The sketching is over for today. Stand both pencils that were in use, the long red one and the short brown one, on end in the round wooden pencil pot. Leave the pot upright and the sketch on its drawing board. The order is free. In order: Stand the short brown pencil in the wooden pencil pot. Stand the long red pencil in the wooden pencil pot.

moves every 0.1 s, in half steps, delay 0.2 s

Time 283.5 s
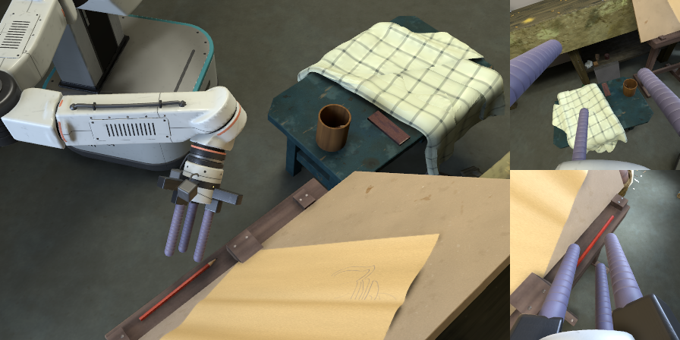C557 R463708340475558422428435475042e380669394 L545652529549531418414498448116e472634670

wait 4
R499498504
hold
hold
R500496500
R501496502
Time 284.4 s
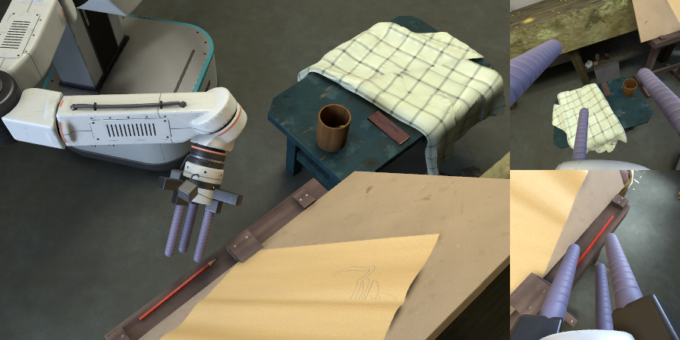C557 R463708340475557422428435475042e381669394 L545652529549531418414498448116e472634670

R504494511499500498500
R510490522501504496500
R521488541503508490500
R534488560507510485500
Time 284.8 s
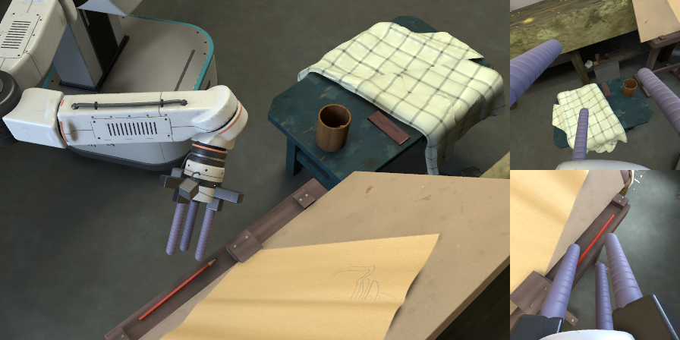C557 R464708341475558422427436475042e381669394 L545652529549531418414498448116e472634670

R549496580512514481500
R560504593515518478500
R569516601517518477500
R574522601519518476477
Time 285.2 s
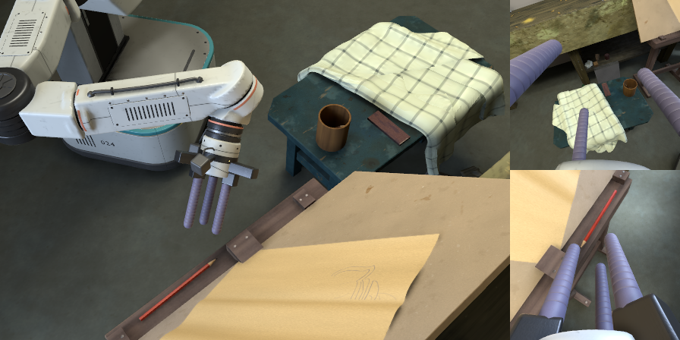C557 R474707358476567430416449479042e392667393 L545652529549531418414498448116e472634670

R577528600519518476500e574508506
R577532598520516478500e575518510
R577536598521516480500e574524512
R576534596522518479500e572530517 Le502502499
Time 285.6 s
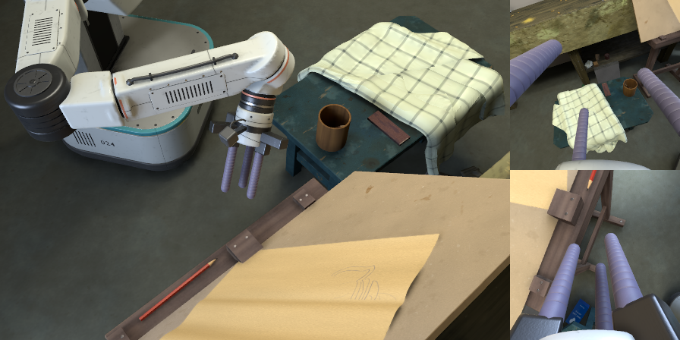C557 R489713378480579442408465484037e403667394 L545652529549531418414498448116e472634670

R576534596524518479500e566538519
R578534596524518479500e563546523
R579536598524516477500e562554527
R579536598524516477500e557562531
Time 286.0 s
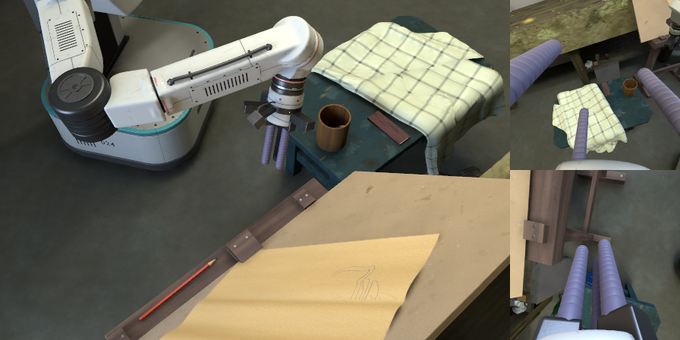C557 R506721399485590459402481493019e419673398 L545652529549531418414498448116e472634670

R579532598523516475500
R580532597521516476500
R580530595520518478500
R580530595521518480500e554550547
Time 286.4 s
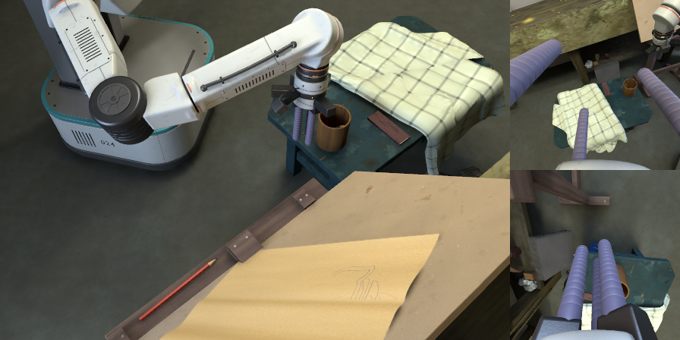C557 R523729421497597476400498504019e432685405 L545652530549531418414498448116e472634670

R577530592517516483500e553542549
R573530587516516486500
R559530573514514491500
R544528554511510494500
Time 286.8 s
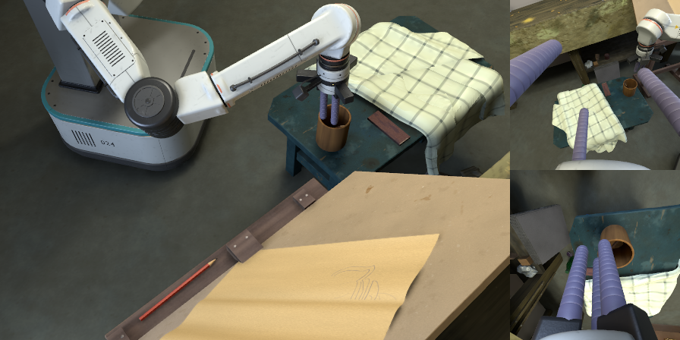C557 R540736442506599491402508518019e444695415 L545652530549531418414498448116e472635670

R529524534506506494500
R516516516
R506508504
hold
